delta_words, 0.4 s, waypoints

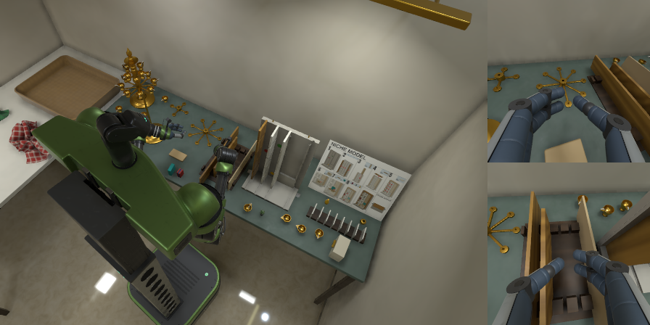R 19 1329 949, 37 79 49, 86 -10 -50, 13, tips 0 -15 146, 12 15 147, -12 15 146. L -253 1303 1075, 62 52 59, 69 -2 -72, 13, tips 0 15 146, 12 -14 146, -12 -14 146. Base. Camera 2276, 5 83 56, 100 -6 0

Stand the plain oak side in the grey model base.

R left 54 down 21 away 56 tipnear 29 cw 3 tipleft 12 close 1t500500500i500500500m500500500 L right 0 tipaway 0 open 1t500500500i500500500m500500500 B500500500
